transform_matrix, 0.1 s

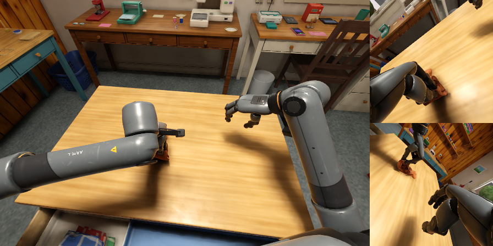R 479 -276 234, 24 2 -97, 61 77 17, 46, tips 16 16 124, 26 78 125, 6 78 125, -13 41 67. L 452 -1 185, -21 4 -98, -96 20 21, 0, tips 15 -35 124, 24 -51 125, 6 -50 124, -14 -43 56. Base. Head -12 49. Camera 127 -16 677, 65 -13 -75, -20 -98 0
right matrix: -0.754 0.610 0.244 0.479 0.633 0.774 0.025 -0.276 -0.173 0.173 -0.970 0.234; gripper: 0.046; thumb: 0.016 0.016 0.124; index: 0.026 0.078 0.125; middle: 0.006 0.078 0.125; ring: -0.013 0.041 0.067
left matrix: -0.207 -0.955 -0.210 0.452 -0.978 0.204 0.036 -0.001 0.008 0.213 -0.977 0.185; gripper: 0.000; thumb: 0.015 -0.035 0.124; index: 0.024 -0.051 0.125; middle: 0.006 -0.050 0.124; ring: -0.014 -0.043 0.056
base: 0.000 0.000 0.000
head: -0.201 0.852

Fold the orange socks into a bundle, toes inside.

right matrix: -0.756 0.608 0.242 0.479 0.631 0.775 0.024 -0.276 -0.173 0.171 -0.970 0.234; thumb: 0.017 0.016 0.123; index: 0.026 0.077 0.125
left matrix: -0.155 -0.950 -0.270 0.459 -0.988 0.151 0.036 -0.001 0.007 0.273 -0.962 0.192; thumb: 0.020 -0.062 0.113; index: 0.023 -0.039 0.119; middle: 0.006 -0.040 0.119; ring: -0.013 -0.042 0.056
